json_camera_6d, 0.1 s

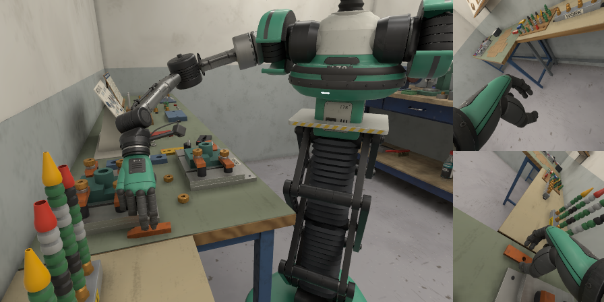R -170 146 611, 1 94 33, 26 31 -91, 37, tips 15 21 125, 23 73 125, 6 73 125, -10 40 66, -21 39 60. L 439 147 323, 1 95 33, 30 -31 90, 38, tips 15 -20 124, 24 -73 125, 6 -73 125, -10 -40 66, -22 -39 59. Base. Camera 381, -1 -94 -33
{"right": {"position": [-0.170, 0.146, 0.611], "rotation": [0.966, -0.096, 0.240, 0.258, 0.315, -0.913], "gripper": 0.037, "thumb": [0.015, 0.021, 0.125], "index": [0.023, 0.073, 0.125], "middle": [0.006, 0.073, 0.125], "ring": [-0.010, 0.040, 0.066], "little": [-0.021, 0.039, 0.060]}, "left": {"position": [0.439, 0.147, 0.323], "rotation": [-0.952, -0.089, 0.291, 0.304, -0.314, 0.899], "gripper": 0.038, "thumb": [0.015, -0.020, 0.124], "index": [0.024, -0.073, 0.125], "middle": [0.006, -0.073, 0.125], "ring": [-0.010, -0.040, 0.066], "little": [-0.022, -0.039, 0.059]}, "base": [0.000, 0.000, 0.000]}

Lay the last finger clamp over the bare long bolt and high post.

{"right": {"position": [-0.170, 0.161, 0.618], "rotation": [0.966, -0.096, 0.239, 0.257, 0.316, -0.913], "gripper": 0.038, "thumb": [0.015, 0.021, 0.124], "index": [0.023, 0.073, 0.126], "middle": [0.006, 0.073, 0.125], "ring": [-0.010, 0.040, 0.066], "little": [-0.022, 0.039, 0.060]}, "left": {"position": [0.439, 0.147, 0.323], "rotation": [-0.952, -0.089, 0.291, 0.304, -0.314, 0.899], "gripper": 0.038, "thumb": [0.015, -0.020, 0.124], "index": [0.024, -0.073, 0.125], "middle": [0.006, -0.074, 0.125], "ring": [-0.010, -0.040, 0.067], "little": [-0.021, -0.039, 0.059]}, "base": [0.000, 0.000, 0.000]}
